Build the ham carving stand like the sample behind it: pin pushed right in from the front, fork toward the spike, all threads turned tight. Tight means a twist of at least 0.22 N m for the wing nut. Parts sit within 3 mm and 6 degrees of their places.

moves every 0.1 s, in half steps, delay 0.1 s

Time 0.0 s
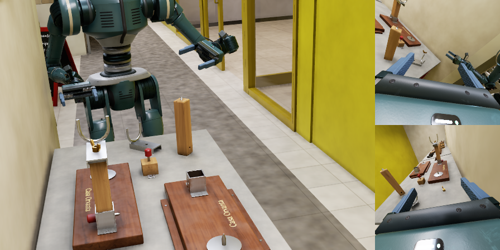C520 R392620660531513406405502469110e333611775 L496595693422512438439461569110e517608796

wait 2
B500502498
B500505496
B501508494
B501510492
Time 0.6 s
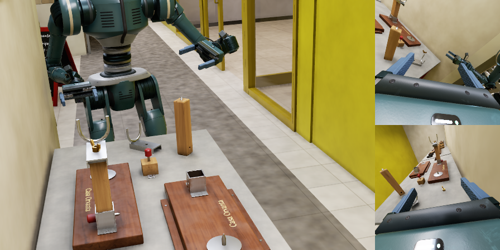C520 R393620661530513406405502470110e334611776 L496595693422512439440461570110e519608796

B501511490
B501514488
B501516487
B501518485
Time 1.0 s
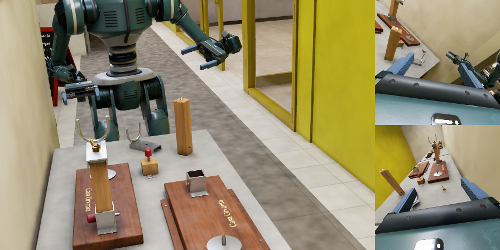C520 R394620664527513405404502473110e340611781 L499595692420512441442461571110e525608794

B502520483
B502523481
B502525479
B502526478
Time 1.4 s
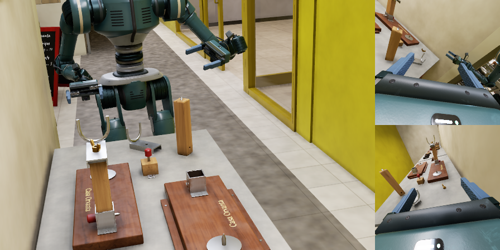C520 R397620669521513403402502479110e349611788 L503595691416512446447461575110e534608791

B503528476
B503530475
B503532474
B503533473
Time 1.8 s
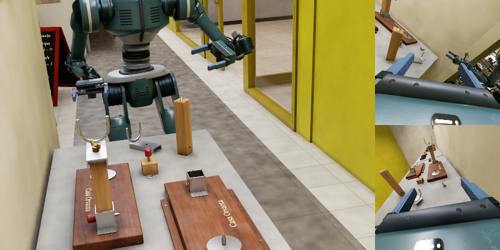C520 R401620674515513402401502485110e361611796 L508595688413512452451461578110e546608787

B503534471
B503535469
B503537468
B504538468
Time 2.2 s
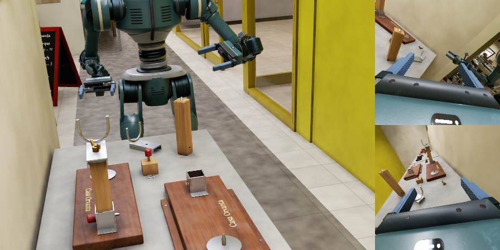C520 R405620680506513401400502494110e377611806 L513595685409512460458461582110e560608780

B504540467
B504540467
B504541466
B504541466
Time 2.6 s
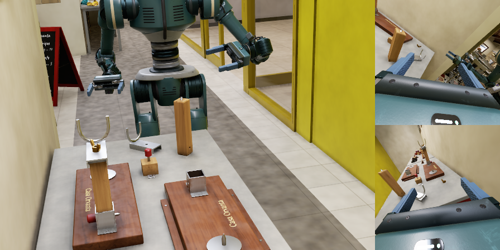C520 R412620687497513401400502503110e395611814 L520595681406512469467461586110e576608771

B504541465
B504542464
B504542464
B504543464
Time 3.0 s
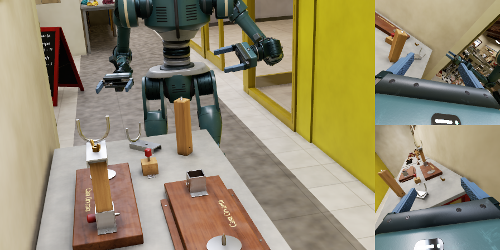C520 R419620693487513402401502514110e416611822 L526595677403512479476461589110e591608760

B504542465
B504542465
B504541466
B504541466
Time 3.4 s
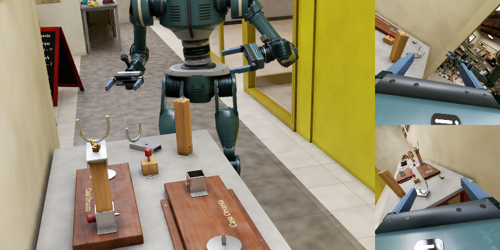C520 R427620698477513404403502524110e437611827 L531595671401512489485461591110e604608747

B504541466
B504540466
B504539467
B504538468
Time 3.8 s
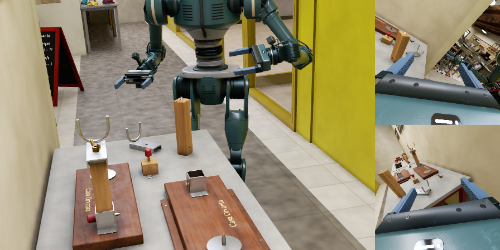C520 R435620703467513406406502533110e457611829 L536595665401512498494461592110e616608734

B504537469
B503535470
B503534471
B503533472
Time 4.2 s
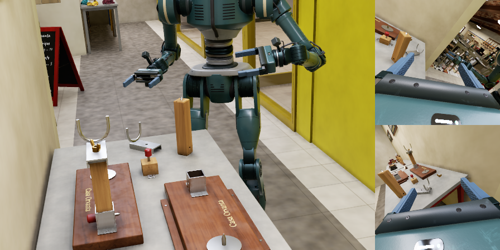C520 R442620706459513410409502541110e475611830 L540595660401512507502461592110e626608721

B503531474
B502529476
B502527477
B502526478
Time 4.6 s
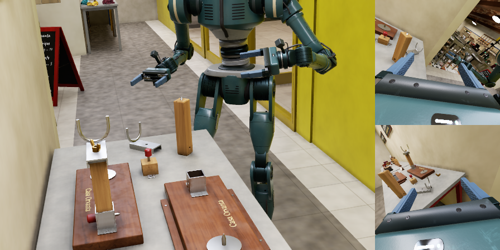C520 R449620709452513413413502548110e491611830 L543595655402512515509461592110e633608710

B502524480
B502522482
B502520483
B502518485
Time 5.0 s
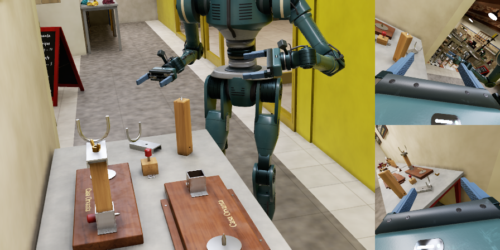C520 R453620710448513415415502553110e502611829 L545595651403512520514461591110e637608701

B501515487
B501513489
B501511491
B501509493
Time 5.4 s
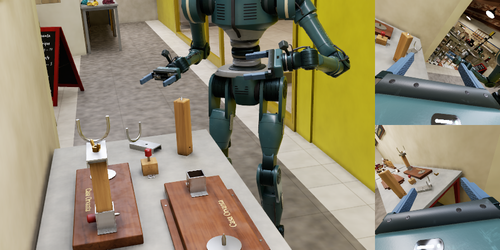C520 R456620710445513417417502555110e509611828 L546595649403512523517461591110e640608696

B500507494
hold
B500502498
B501502499
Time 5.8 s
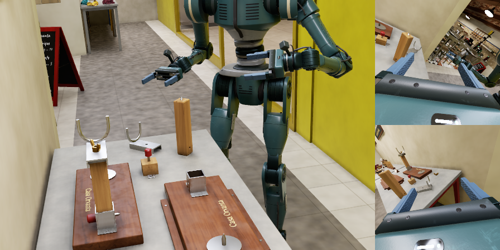C520 R457620711444513418417502556110e512611827 L546595648404512524518461590110e641608694

B502504496
B504507493
B506510490
B507514488
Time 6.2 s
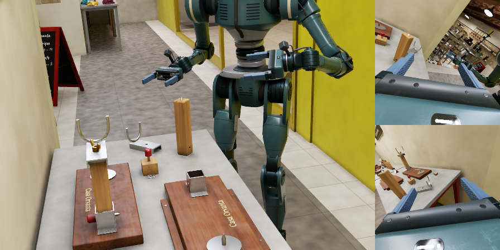C520 R458620710443513419418502558110e514611826 L545595646404512526519461590110e641608690

B509517485
B510520482
B512522480
B513524478
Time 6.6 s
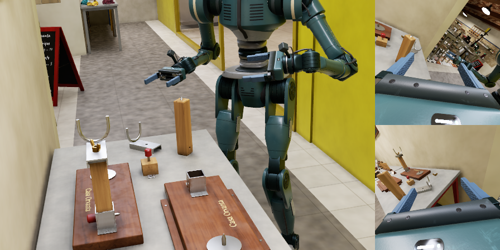C520 R460620708439513422421502562110e522611821 L545595640405512530524461589110e642608679

B515527475
B516529473
B517531471
B518533469
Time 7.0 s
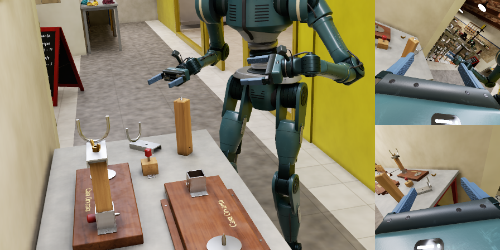C520 R464620705433513427426502567110e534611812 L542595630408512537530461587110e643608662

B519535468
B520536466
B521538465
B522539464
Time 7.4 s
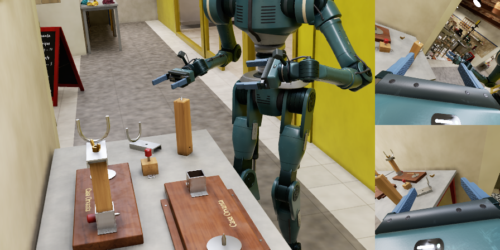C520 R467620700426513433433502574110e548611801 L539595619412512546539461584110e642608640

B523540463
B522539463
B523541462
B522541462
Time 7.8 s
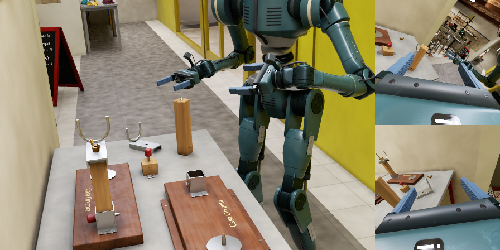C520 R471620695420513442442502581110e562611786 L533595606418512555547461579110e638608616

B523541462
B522540463
B523540463
B522539464
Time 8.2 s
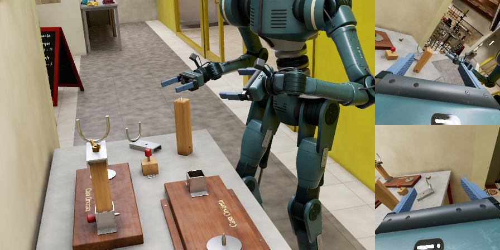C520 R474620688413513452452502588110e574611770 L525595592425512565557461572110e632608593

B522538464
B520537465
B519535467
B519534469
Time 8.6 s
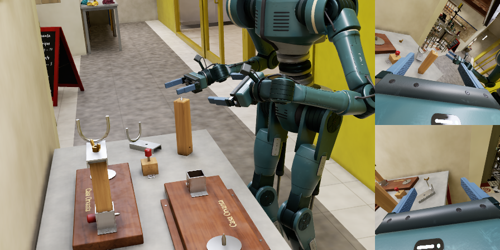C520 R477620683409513461461502592110e584611754 L518595583432512572564461566110e623608572

B518532470
B517530472
B515528473
B514526476
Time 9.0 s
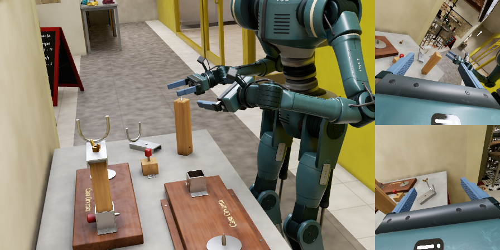C520 R478620679406513468468502595110e591611739 L511595576437512577568461562110e615608555

B512523479
B511521481
B510518483
B508515486
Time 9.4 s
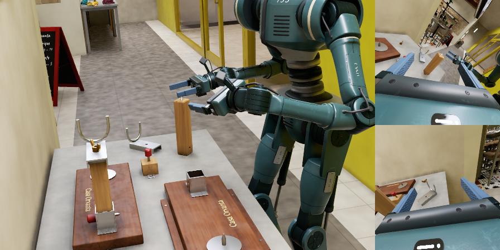C520 R479620675404513474474502596110e595611729 L506595570442512581572461557110e608608544

B506512489
B505509492
B504506494
B502503497
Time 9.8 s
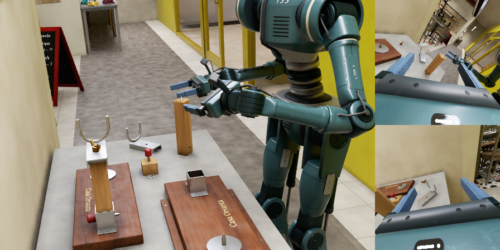C520 R479620674404513476476502597110e597611725 L504595568444512582573461556110e605608539

hold
hold
L496498511516494493466
L488496522535488487500
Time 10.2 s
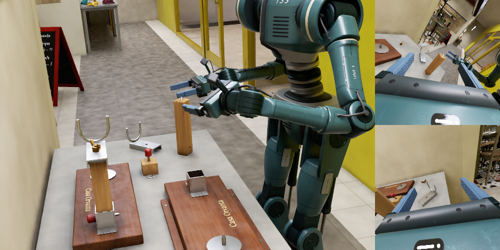C520 R479620674404513476476502597110e597611725 L503595570442508581570455555101e605609540

L483496533560482475500
L481494535578478468500
L480494531589476460500
L479494522592476459500
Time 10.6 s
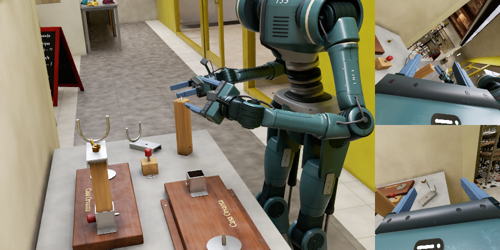C520 R479620674404513476476502597110e597611725 L499594576430484570551421533076e610617552

L480498519592478459500
L481502515594482457500
L479504512594484455500
L479508514595486453500
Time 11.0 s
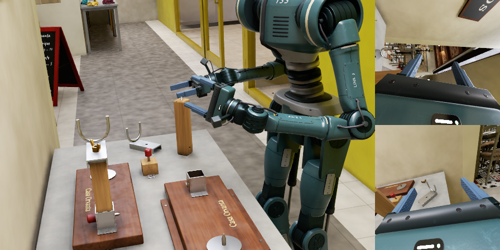C520 R479620674404513476476502597110e597611725 L495595579414470542522405477076e616621563

L479512522593490451500
L479514533588496448500
L479518545580500444500
L481528555575502439500
